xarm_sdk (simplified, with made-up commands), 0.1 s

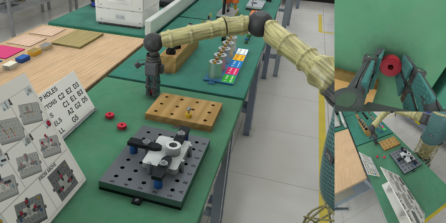R 764 -628 27, -1 0 -100, -32 -95 0, 34. Base. Camera 780 1008 815, -5 -88 -48, -100 4 3
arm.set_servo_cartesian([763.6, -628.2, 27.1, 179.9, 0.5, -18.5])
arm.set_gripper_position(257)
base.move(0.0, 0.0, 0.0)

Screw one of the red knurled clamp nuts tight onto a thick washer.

arm.set_servo_cartesian([763.1, -625.2, 42.8, 179.9, 0.5, -18.5])
arm.set_gripper_position(214)
